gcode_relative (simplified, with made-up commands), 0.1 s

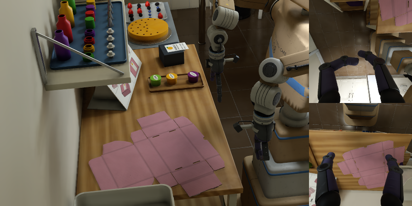R 347 8 230, 0 0 -100, 0 100 0, 126, tips 0 -74 146, 0 74 147. L 298 449 263, 0 0 -100, 0 -100 0, 0, tips 0 1 145, 0 -12 113. Base. Camera 660 1454 1237, -4 -81 -59, -99 9 -6

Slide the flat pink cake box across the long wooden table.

T2 M100 (index) 0.0 0.6 -0.9
